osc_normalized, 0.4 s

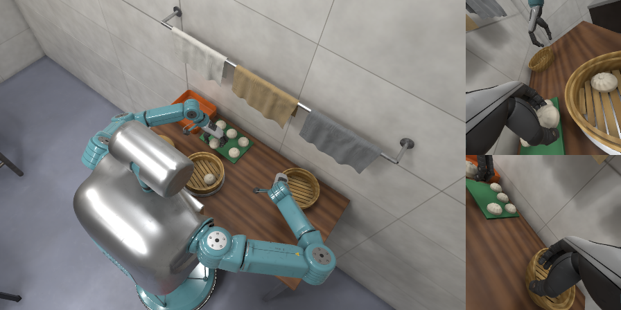R 462 -239 132, 0 0 -100, 97 26 0, 36, tips 15 21 125, 21 72 125, 4 72 125. L 483 115 111, 0 0 -100, -42 91 0, 44, tips 16 -16 124, 21 -76 125, 4 -75 125. Base. Camera -130 -379 1372, 42 27 -87, 62 -79 6

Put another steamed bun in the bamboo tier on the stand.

[0.000, 0.000, 0.000, 0.000, 0.000, 0.000, 0.26, 0.000, 0.000, 0.000, 0.000, 0.000, 0.000, 0.000, 0.000, 0.000, -0.278, -0.026, 0.002, 0.003, -0.002, -0.339, 0.38, -0.009, -0.001, 0.003, 0.000, 0.000, 0.000, 0.000, 0.000, 0.000, 0.000, 0.000, 0.000]
